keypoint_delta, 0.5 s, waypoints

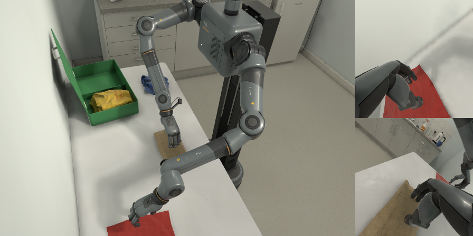R 31 1031 890, 1 100 0, 38 0 -92, 46, tips 17 16 124, 26 78 125, 6 78 125, -15 78 121. L -78 1015 487, 0 100 0, 94 0 33, 46, tips 17 -16 124, 26 -78 125, 6 -78 125, -15 -78 121. Base. Camera 1106, 4 70 71, 100 -5 0

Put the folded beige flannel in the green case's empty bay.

R501508500497501504501500495t500497500i500503500m500502500r500502500 L502500501501501501493499497t500500500i500502500m500501500r500500500 B500500500
